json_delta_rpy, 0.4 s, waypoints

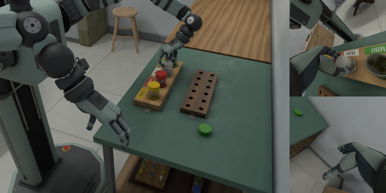R 493 -264 231, 0 0 -100, 100 0 0, 81, tips 13 -10 103, 18 89 104, 3 90 105, -11 90 102. L 467 339 91, 0 1 -100, 75 66 1, 48, tips 21 -8 104, 19 -71 105, 3 -67 105, -8 -36 47. Base. Camera 712 -635 667, -27 75 -61, 93 36 3

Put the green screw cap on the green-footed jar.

{"right": {"position": {"x": -0.5, "y": 0.1, "z": 0.3}}, "left": {"position": {"x": 37.7, "y": -45.1, "z": 21.7}, "rotation": {"roll": 0.0, "pitch": 0.1, "yaw": 20.5}, "grip": 0.80, "thumb": {"thumb_x": -7.9, "thumb_y": 7.3, "thumb_z": 0.1}, "index": {"index_x": 1.5, "index_y": -7.8, "index_z": 0.1}, "middle": {"middle_x": 1.0, "middle_y": -10.5, "middle_z": 0.0}, "ring": {"ring_x": 0.0, "ring_y": 2.1, "ring_z": 6.8}}, "base": {"forward": 0.1, "left": 0.1, "turn_left": 0.0}}
